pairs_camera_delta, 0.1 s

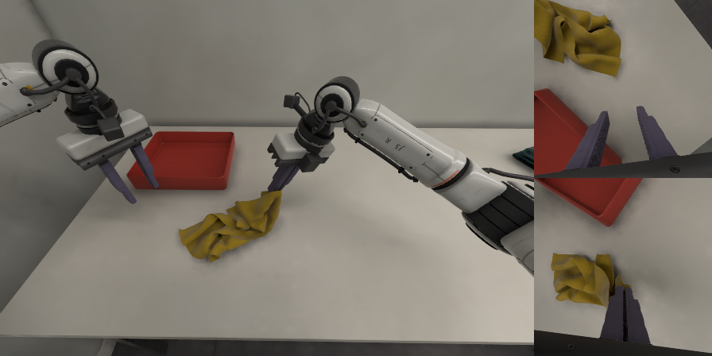R 19 27 527, -37 60 71, 85 -9 52, 2. L -286 26 482, 0 71 70, -57 57 -58, 46. Base. Head 0 45. Camera 1305, 0 -71 -71

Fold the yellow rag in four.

R: position x=+1 y=+0 z=+0 rotation rx=-4.0 ry=+5.5 rz=+6.2 grip=+3 | L: position x=+14 y=+1 z=+4 rotation rx=+0.0 ry=-4.6 rz=-4.7 | base forward=+0 left=+0 turn_left=+0.0 | head pan=-0.1 tilt=+0.0
